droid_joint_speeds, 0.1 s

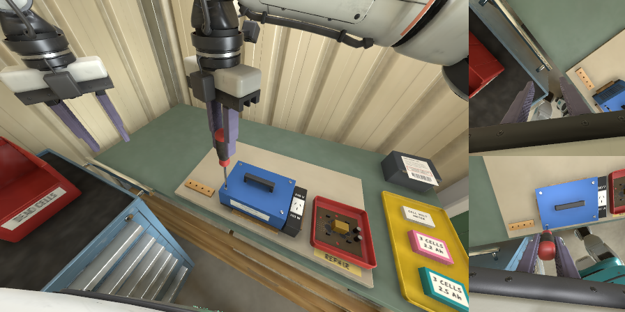R joints 113 -1 -86 77 -68 98 -64, 407 70 265, 0 0 -100, -60 -80 0, 29. L joints 119 67 -94 106 -73 108 83, 400 349 256, 0 0 -100, 68 -74 0, 53. Torso joints 376. Base. Head 8 45. Camera 150 11 497, 70 10 -71, 14 -99 0

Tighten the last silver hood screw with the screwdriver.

[-0.17, -0.01, 0.19, -0.01, -0.18, 0.13, -1.89, 1.00, 0.00, -0.01, 0.00, 0.00, 0.00, 0.00, 0.01, 0.58, 0.000, 0.000, 0.000, 0.00, 0.00, 0.00]
